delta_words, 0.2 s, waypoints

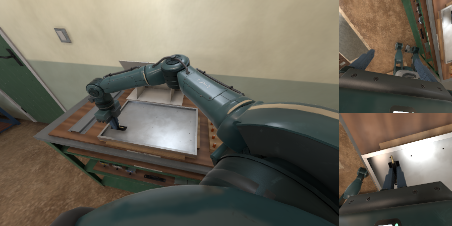R -268 423 378, 0 100 -1, 20 1 98, 9. L -385 111 -4, 0 100 0, 78 0 63, 110. Base. Head -39 42. Camera 483, 0 67 74, 100 0 0

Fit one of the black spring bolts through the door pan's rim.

R left 3 down 17 away 3 tipaway 0 close 9 L right 0 B500500500 E501499
